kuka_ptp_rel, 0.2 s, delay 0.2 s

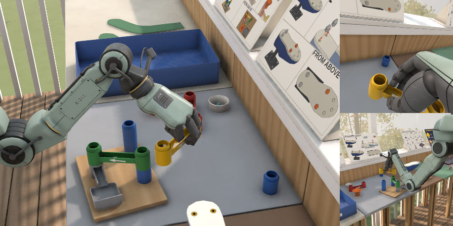R joints 22 30 104 -14 -95 43, 689 -265 147, 29 12 -95, 42 -91 1, 20, tips 20 36 148, 31 75 150, 8 75 150, -13 51 68. Torso joints 564. Base. Camera 213 -1124 857, 38 74 -55, 88 -47 -3

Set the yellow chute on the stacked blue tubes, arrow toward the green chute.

PTP_REL {A1 2.26, A2 -1.15, A3 4.99, A4 11.05, A5 -4.60, A6 -10.23}
GRIP(5.3)
